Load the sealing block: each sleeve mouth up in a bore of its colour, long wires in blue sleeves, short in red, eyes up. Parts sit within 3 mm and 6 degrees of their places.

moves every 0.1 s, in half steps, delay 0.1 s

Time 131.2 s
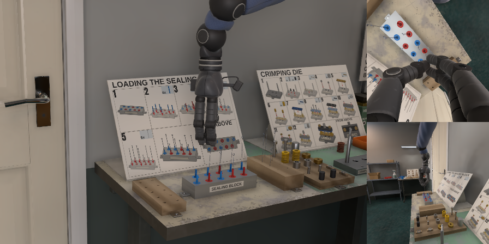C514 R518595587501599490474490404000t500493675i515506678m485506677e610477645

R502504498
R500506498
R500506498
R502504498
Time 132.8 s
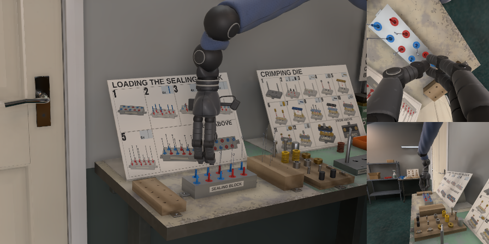C514 R517608587503599489473490404000t500493675i515506678m485506677e606484646

Rt500504499i500496498
Rt500501500i500499500m500499500
Rt500499500i500501500m500501500
Rt500498500i500502500m500502500
Rt500497500i500503500m500504500
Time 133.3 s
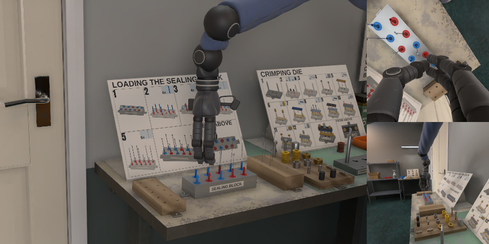C514 R517608587503599489473490404000t500492676i515507678m485507677e606484646

Rt500496500i500504500m500505500
Rt500491500i500509500m500507501
Rt500493500m500506501
Rm500505501
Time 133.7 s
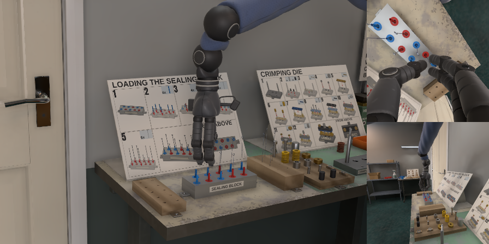C514 R517608587503599489473490404006t500485676i515513678m485513677e606484646

hold
R502492498t500499501
R502472498
R502446500
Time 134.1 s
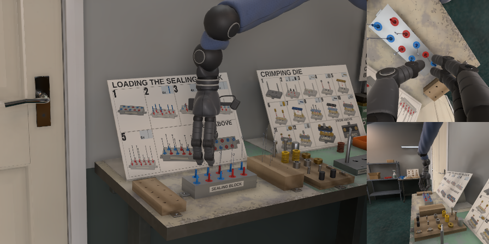C514 R517606587503599489473490404012t500482677i515517678m485516678e606483646

R513428511
R527424527e541458510
R546440549
R562460570
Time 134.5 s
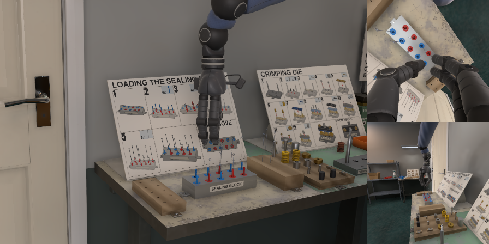C514 R521593592503599489473490404013t500482677i515517678m485516678e613476647

R571478579500500500500
R571486581e582494551
R571492579e579496546
R571494579502500500500e579502546
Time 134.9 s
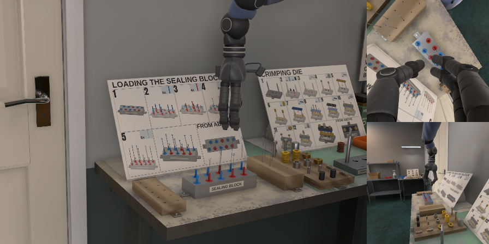C514 R538588612502599489473490404013t500482677i515517678m485516678e635473661

R571500579e579510546
R571504581e581514543
R569510577e577518540
R564516569500500500500e570520537
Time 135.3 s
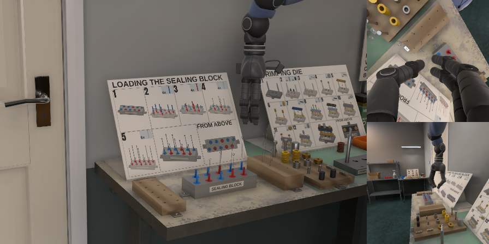C514 R554590630501599489473490404013t500482677i515517678m485516678e654476671

R550528553
R534536535
R516536516
R504530504
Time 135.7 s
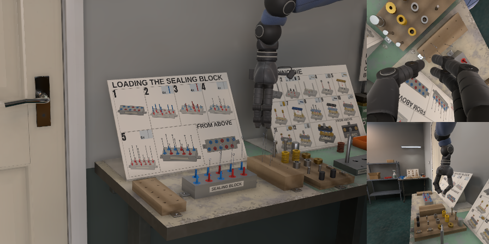C514 R562597638501599488473489404013t500482677i515517678m485516678e662481676

R500516498
hold
R502496496
hold
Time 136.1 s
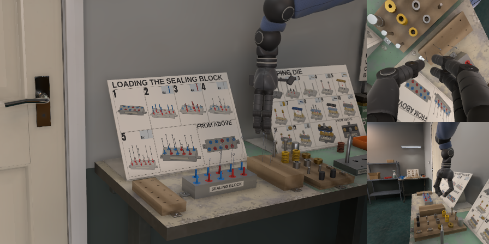C514 R562600639501599489473490404013t500482677i515517678m485516678e661482677

hold
hold
R502500498t500506500i500495500m500495500
R504502500
Rt500506500i500495500m500495500
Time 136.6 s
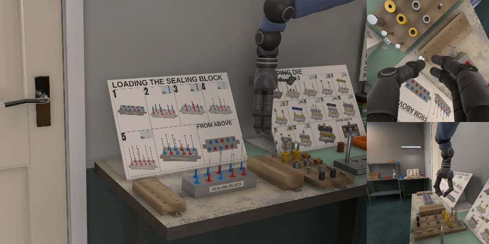C514 R562600639501599489473490404005t500486677i515514678m485513678e661482677

Rt500506500i500495500m500495500
Ri500495500m500495500
Rt500502499i500499499m500499499
Rt500505498i500497499m500496499
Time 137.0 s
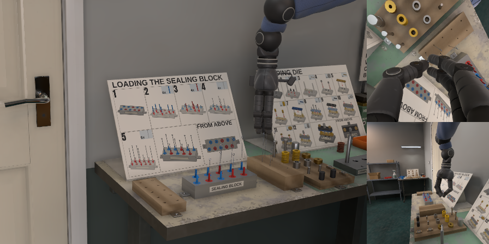C514 R562600639501599489473490404000t500491677i515509678m485508678e661482677

Rt500507497i500495498m500495498
Rt500508497i500494498m500494498
R502492498i500494498
R502472498
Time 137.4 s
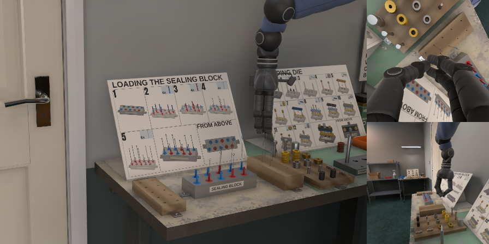C514 R562600639501599489473490404000t500494676i515507677m485507677e661482677

R502446498e511476491
R502420498e514462484
R495408494e510458481
R462424482
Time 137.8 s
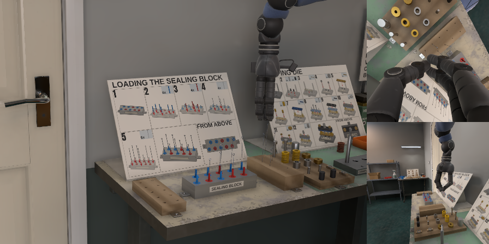C514 R562585639501599489473489404000t500494676i515507677m485507677e665474674

R428450470
R409474456
R408486446e409488458
R413492437e411492455
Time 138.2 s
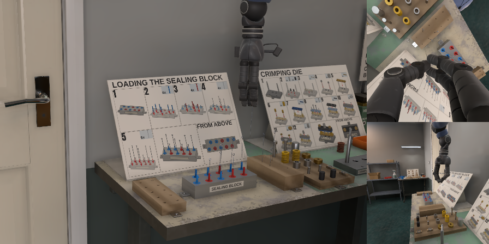C514 R546578632502599489473490404000t500494676i515507677m485506677e653470668

R418494430e415498457
R423498424e417504459
R431504419e421508458
R439508416e429510459
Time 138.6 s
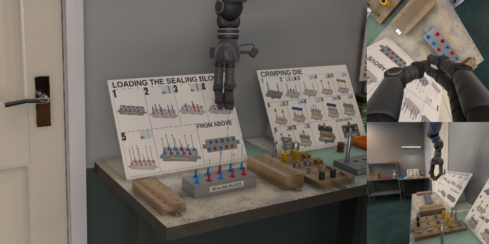C514 R527578615502599489473490404000t500494676i515507677m485506677e629469654

R449510417e436512463
R462512428
R472516443
R486524465
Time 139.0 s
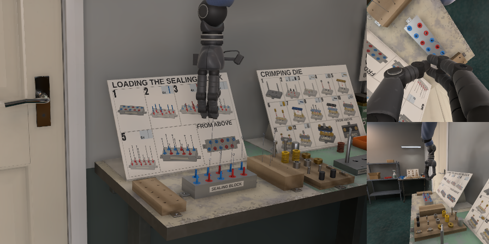C514 R517582600502599489473490404000t500494676i515507677m485506677e617471647

R496524482
R499516494
R500508498500500502500
hold
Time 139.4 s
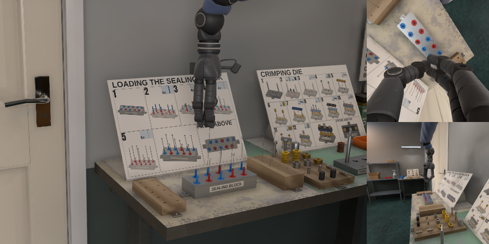C514 R517586598501599489473490404000t500494676i515507677m485506677e615473647

hold
hold
R504500500
R506502499
R506504499
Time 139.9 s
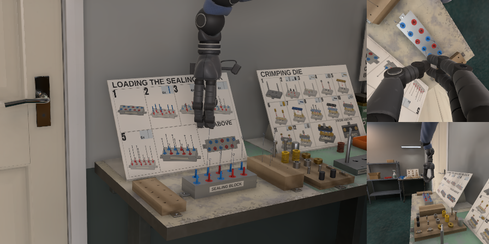C514 R517586598501599489473490404000t500494676i515507677m485506677e616474648

R502506498
R502508498
R502506496
R502502498
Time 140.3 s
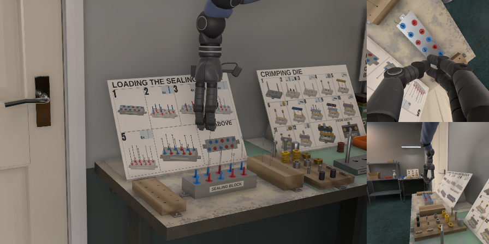C514 R517588598501599489473490404000t500494676i515507677m485506677e615475649

hold
hold
hold
R497522494502500498500e485510494
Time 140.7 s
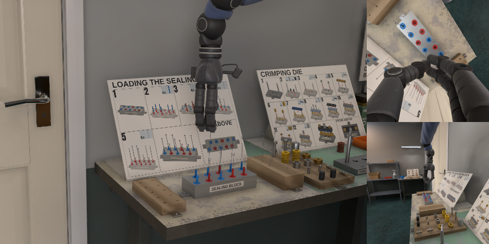C514 R517589598501599489473490404000t500494676i515507677m485506677e616475649

R497546492504500498500e473520491
R495550492504500498500
R498538496
R502520498
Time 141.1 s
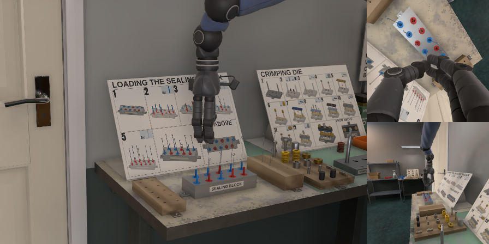C514 R516599598503600491473492404000t500494676i515507677m485506677e611479647

hold
hold
hold
hold
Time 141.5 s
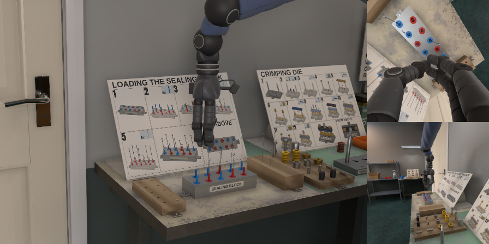C514 R517599598503600491473492404000t500494676i515507677m485506677e611480648

Rt500504498i500496498m500496498
Rt500501499i500499499m500499499
Rt500499500i500501500m500501500
Rt500498500i500502500m500502500
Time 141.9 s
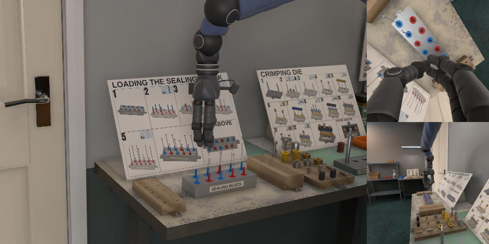C514 R517599598503600491473492404000t500493676i515508677m485507677e611480648

Rt500497500i500503500m500504500
Rt500496500i500504500m500505500
Rt500490500i500508500m500507500
Rt500492501i500506501m500506501
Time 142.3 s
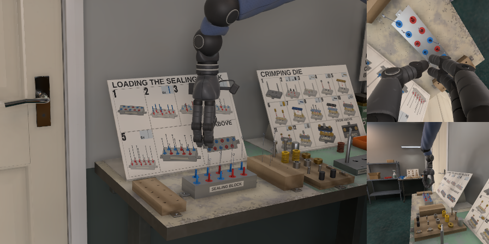C514 R517599598503600491473492404000t500490676i515511677m485511677e611480648

Rt500494501
hold
R500494498m500501500
R502472498m500501500
R508452501
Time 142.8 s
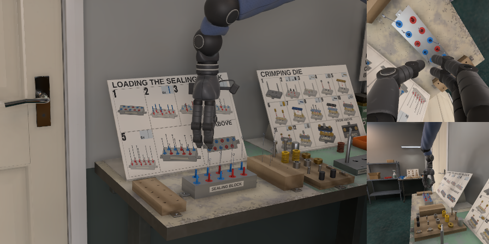C514 R517599598503600491473492404012t500482677i515516678m485516678e611480648

R537454522e540474516
R567466543
R584480555
R587490559498500500500
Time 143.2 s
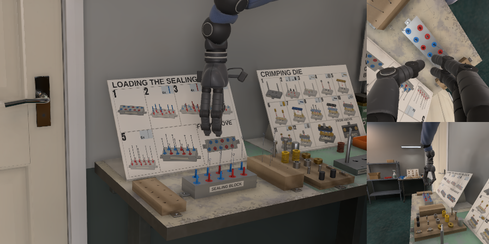C514 R527590604502600491473492404012t500482677i515516678m485517678e625474655

R589500559e587504557
R589502559e588504551
R584506553500500500500e584512547
R578512550e579520546
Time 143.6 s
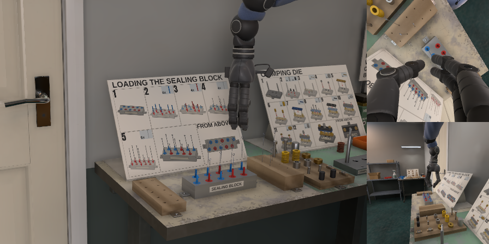C514 R546591618501600490473491404012t500482677i515516678m485517678e645475667

R563522541e560522536
R545530529e537524526
R521532512500500498500e514522517
R506528499
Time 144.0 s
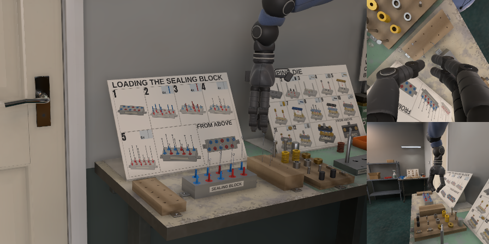C514 R557596626501599490473490404012t500482677i515516678m485517678e654479673

R502516498
hold
R502496498
hold
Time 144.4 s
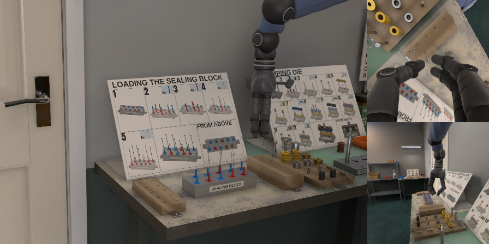C514 R558600626501599490473490404012t500482677i515516678m485517678e654481674

Rt500505500i500495500m500496500
R498500498i500494500m500495500
R496502498t500505500i500494500m500495500
Rt500505500i500494500m500495500
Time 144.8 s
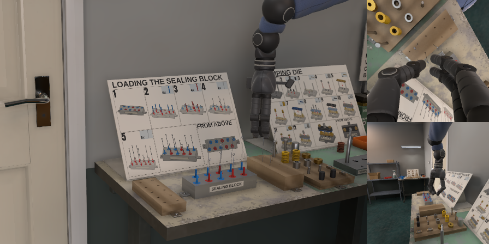C514 R558600626501599490473490404006t500486677i515513678m485514678e654481674

R500498496t500505500m500495500
Rt500502499i500498499m500499499
Rt500504498i500496498m500496499
Rt500507497i500493497m500495498
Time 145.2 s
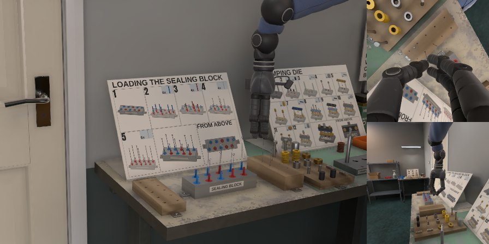C514 R558600626501599490473490404000t500491676i515508678m485509678e653481674

Rt500508497m500494498
Rt500506498
R502492498
R502470498i500494498
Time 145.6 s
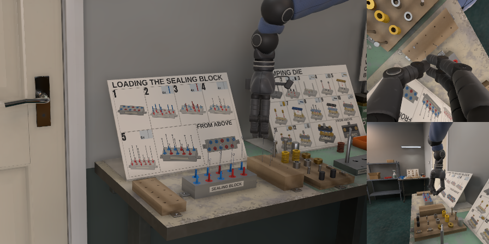C514 R558600626501599490473490404000t500493675i515506677m485506677e653481674

R502444498
R502418496e519464488
R500402496e520454482
R500394496e520452480
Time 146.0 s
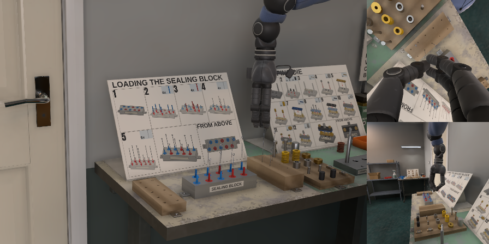C514 R558587626501599490473490404000t500493676i515506678m485506677e658473671

R495396494e514454476
R475412477e484456468
R453432453e453464461
R433460437e429476455
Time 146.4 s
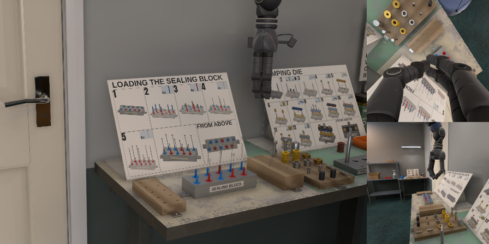C514 R556568624500599489473490404000t500493676i515506678m485506677e659465666

R422484428e417488455
R419498424e413496455
R421502424e413500455
R423508424e415506455
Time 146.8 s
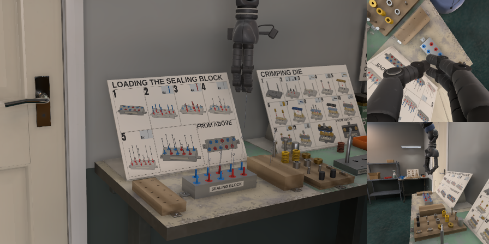C514 R539564610502599490473491404000t500493676i515506678m485506677e641461655

R423514424e417512455
R424520426e417518455
R424526430e419524455
R431538435e423530458
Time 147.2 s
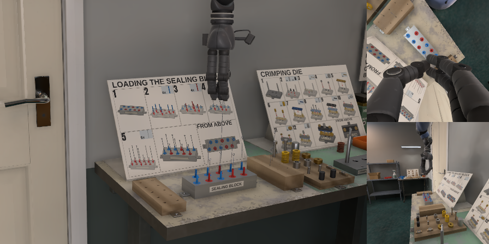C514 R520567592502599490473491404000t500493676i515506678m485506677e617463641

R442548444e432536467
R462556462e452540485
R484558482e472540503
R497548494e485534514
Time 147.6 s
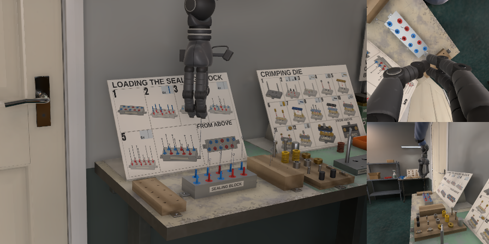C514 R509579582502599490473491404000t500493676i515506678m485506677e606470636

R500532498e491526513
R502520498e495518509
R502510498
hold
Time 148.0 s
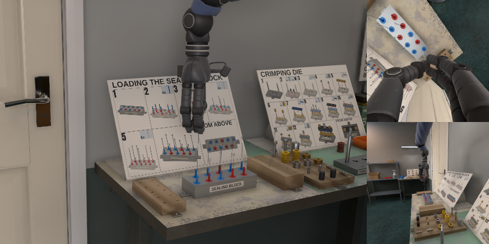C514 R509586582502599490473490404000t500493676i515506678m485506677e605473637

hold
hold
R501498494
R503500492
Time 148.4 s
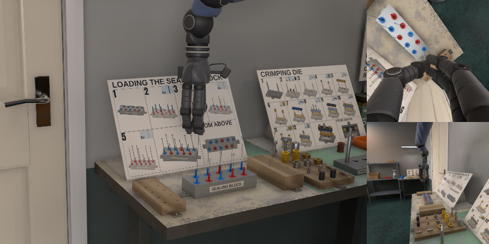C514 R509586582501599490473490404000t500494676i515505677m485506677e605473637

R503504494
R502506496
R502508498
R502508498
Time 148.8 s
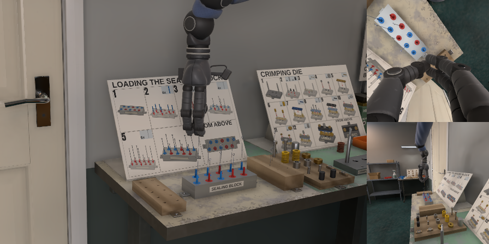C514 R509587582501599490473490404000t500494675i515504677m485506677e605474638

Rt500505498
hold
hold
R502490496
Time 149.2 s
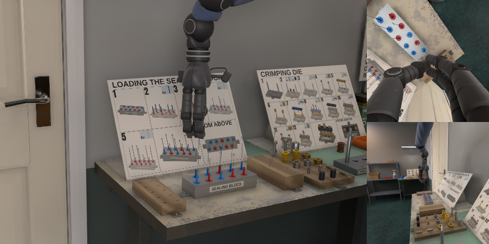C514 R509589582501599490473490404000t500494676i515504677m485506677e605475638

R500482496
R500484498
R500490500
R500494500
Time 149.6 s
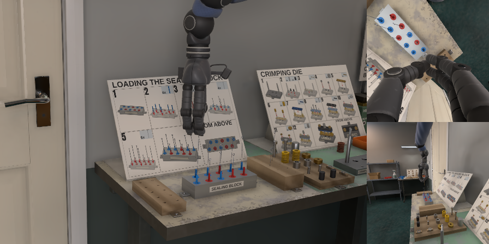C514 R509586582501599490473490404000t500494676i515505678m485506677e605473637

hold
R502496496
hold
hold
